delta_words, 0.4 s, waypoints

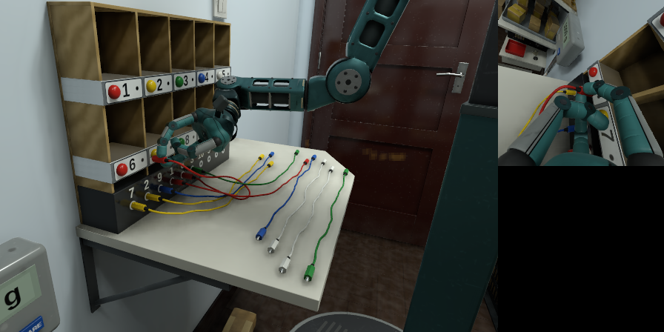R -149 217 608, -69 39 -61, -70 -18 69, 19, tips 0 29 106, 11 6 150, -10 6 151. Base. Camera 353, 1 35 94, 100 -4 0

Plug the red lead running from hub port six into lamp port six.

R left 16 down 12 away 8 tipnear 3 ccw 2 tipleft 6 close 1i479488485m521488485 B500500500
